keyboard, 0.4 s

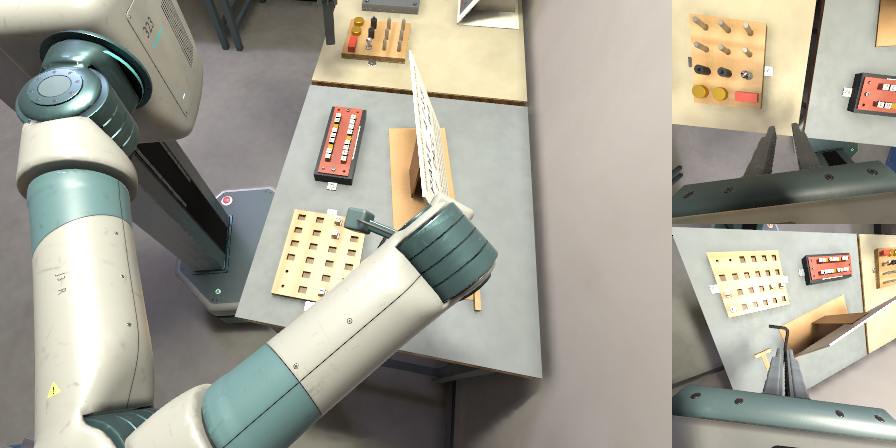R 100 523 218, 9 91 40, 53 -38 75, 4. L -50 619 896, 0 100 0, 6 0 -100, 30. Base. Camera 1540, -5 89 45, 100 5 0

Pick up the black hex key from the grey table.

R> a50 f14 w76 i5 q7 l3 x4 L> d1 r1 s3 k1
